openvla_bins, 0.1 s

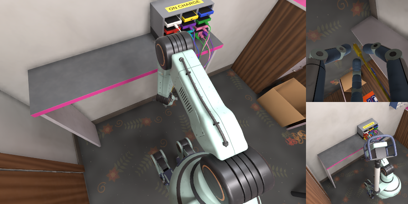R 121 -17 1007, 23 4 97, 44 -89 -7, 26, tips 0 -21 147, 18 11 147, -19 10 147. Base. Head -25 62. Camera 1389, 0 -47 -88

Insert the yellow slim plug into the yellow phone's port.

128 127 129 128 128 128 47 128 128 128 128 128 128 128 128 128 128 128 128 128 128
